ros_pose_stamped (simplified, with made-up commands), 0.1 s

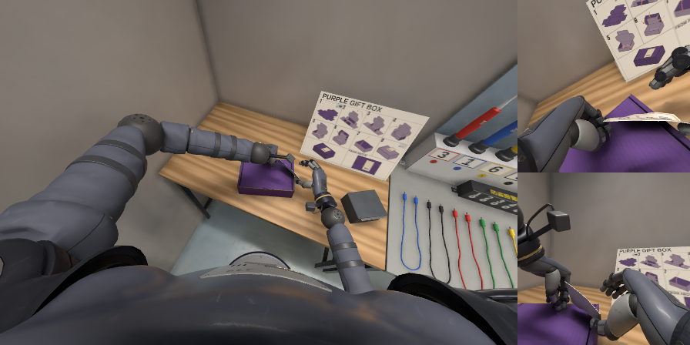R 500 -129 123, 62 57 -54, 76 -28 58, 50, tips 15 12 123, 21 78 125, 4 77 125, -12 78 122, -28 81 109. L 551 -19 90, -2 -12 -99, -98 18 0, 0, tips 15 -41 124, 21 -51 126, 4 -48 124, -13 -51 121, -28 -53 109. Base. Head 5 59. Camera 117 5 723, 52 5 -86, 9 -100 0
right_pose: {position: {x: 0.4996, y: -0.1292, z: 0.1234}, orientation: {x: 0.640, y: 0.600, z: 0.480, w: 0.004}}
right_gripper: {position: 0.0504}
right_thumb: {thumb_x: 0.0151, thumb_y: 0.0122, thumb_z: 0.1235}
right_index: {index_x: 0.0213, index_y: 0.0778, index_z: 0.1253}
right_middle: {middle_x: 0.0043, middle_y: 0.0772, middle_z: 0.1251}
right_ring: {ring_x: -0.0122, ring_y: 0.0784, ring_z: 0.1219}
right_little: {little_x: -0.0277, little_y: 0.0805, little_z: 0.1094}
left_pose: {position: {x: 0.5509, y: -0.0190, z: 0.0901}, orientation: {x: 0.639, y: -0.767, z: 0.039, w: 0.044}}
left_gripper: {position: 0.0000}
left_thumb: {thumb_x: 0.0148, thumb_y: -0.0411, thumb_z: 0.1237}
left_index: {index_x: 0.0213, index_y: -0.0513, index_z: 0.1256}
left_middle: {middle_x: 0.0042, middle_y: -0.0481, middle_z: 0.1241}
left_ring: {ring_x: -0.0128, ring_y: -0.0506, ring_z: 0.1211}
left_little: {little_x: -0.0281, little_y: -0.0531, little_z: 0.1095}
base: {forward: 0.0000, left: 0.0000, turn_left: 0.000}
head: {pan: 0.087, tilt: 1.027}

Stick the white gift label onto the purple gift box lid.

right_pose: {position: {x: 0.5286, y: -0.1270, z: 0.1140}, orientation: {x: 0.621, y: 0.602, z: 0.502, w: -0.007}}
right_gripper: {position: 0.0526}
right_thumb: {thumb_x: 0.0151, thumb_y: 0.0112, thumb_z: 0.1244}
right_index: {index_x: 0.0213, index_y: 0.0787, index_z: 0.1252}
right_middle: {middle_x: 0.0043, middle_y: 0.0780, middle_z: 0.1251}
right_ring: {ring_x: -0.0122, ring_y: 0.0793, ring_z: 0.1220}
right_little: {little_x: -0.0276, little_y: 0.0814, little_z: 0.1094}
left_pose: {position: {x: 0.5506, y: -0.0184, z: 0.0877}, orientation: {x: 0.640, y: -0.766, z: 0.038, w: 0.046}}
left_thumb: {thumb_x: 0.0149, thumb_y: -0.0444, thumb_z: 0.1226}
left_index: {index_x: 0.0206, index_y: -0.0488, index_z: 0.1248}
left_middle: {middle_x: 0.0041, middle_y: -0.0489, middle_z: 0.1249}
left_ring: {ring_x: -0.0128, ring_y: -0.0510, ring_z: 0.1216}
left_little: {little_x: -0.0280, little_y: -0.0530, little_z: 0.1095}
base: {forward: -0.0001, left: 0.0000, turn_left: 0.000}
